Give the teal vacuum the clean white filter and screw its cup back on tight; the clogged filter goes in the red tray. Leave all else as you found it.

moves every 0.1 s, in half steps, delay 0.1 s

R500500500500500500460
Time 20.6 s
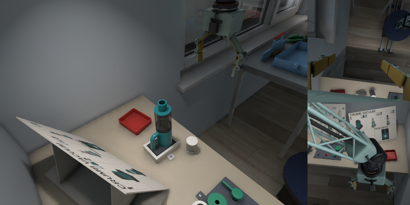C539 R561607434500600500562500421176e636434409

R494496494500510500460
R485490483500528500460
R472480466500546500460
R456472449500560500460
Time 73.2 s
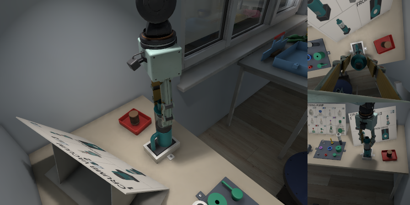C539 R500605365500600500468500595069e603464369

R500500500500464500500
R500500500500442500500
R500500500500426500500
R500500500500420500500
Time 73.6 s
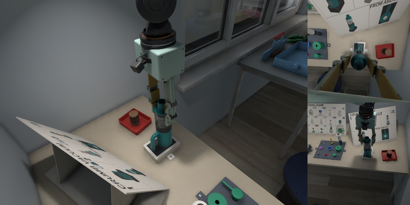C539 R500605365500600500440500580069e603464369

R500500500500418500500
R500498500500418500500
R500500500500418500500
R500500500500418500500
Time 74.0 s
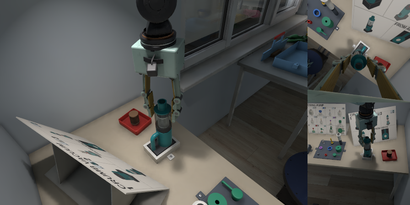C539 R500605365500600500405500531069e603463369

R500500500500418498500
R500500500500418498500
R500500500500420500500
R500500500500420500500
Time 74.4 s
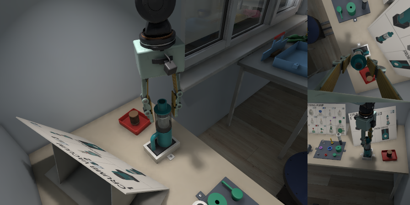C539 R500605365500600500405500470069e603464369

R500498500500418500500
R500500500500418500500
R500500500500420500500
R500500500500420500500
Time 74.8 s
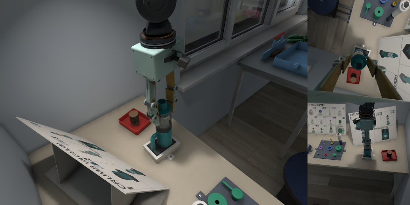C539 R500605365500600500439500421069e603463369

R500500500500418500500
R500500500500418500500
R500500500500418500500
R500500500500420500500
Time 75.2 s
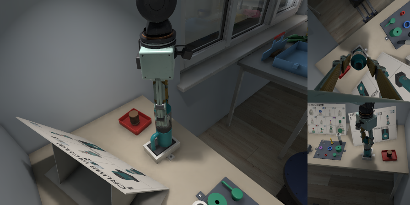C539 R500605365500600500495500400069e603463369

R500498502500420500500
R500500502500418500500
R500500500500418500500
R500500498500418500500
